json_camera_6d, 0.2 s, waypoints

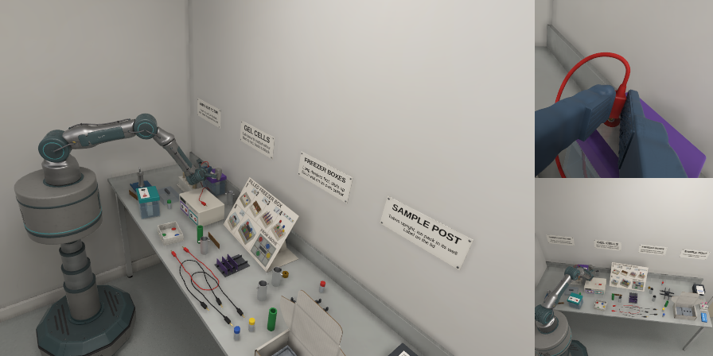R -362 -56 2059, 14 -21 97, 99 10 -13, 11. Base. Camera 1920, 8 -89 -45
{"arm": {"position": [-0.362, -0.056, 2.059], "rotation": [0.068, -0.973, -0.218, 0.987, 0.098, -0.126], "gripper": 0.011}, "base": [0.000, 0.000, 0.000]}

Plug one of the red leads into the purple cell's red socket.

{"arm": {"position": [-0.364, -0.042, 2.065], "rotation": [0.068, -0.973, -0.222, 0.988, 0.097, -0.123], "gripper": 0.000}, "base": [0.000, 0.001, 0.000]}
